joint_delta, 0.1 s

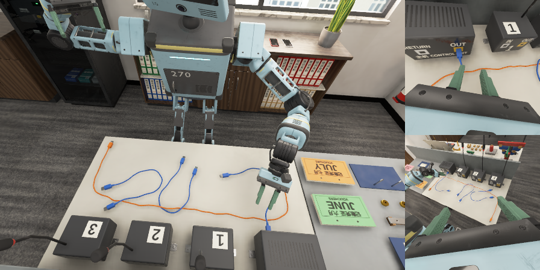R joints 50 88 46 128 -55 94 20, 283 -333 521, 64 44 -63, 58 -82 2, 110. L joints 65 53 -44 94 -125 50 11, 638 332 96, 67 -24 -70, -34 -94 0, 36. Torso joints 428. Base. Camera 910 99 789, -64 -2 -77, -8 100 3

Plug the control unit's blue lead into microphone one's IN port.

L483531494528590475393500 B500500500
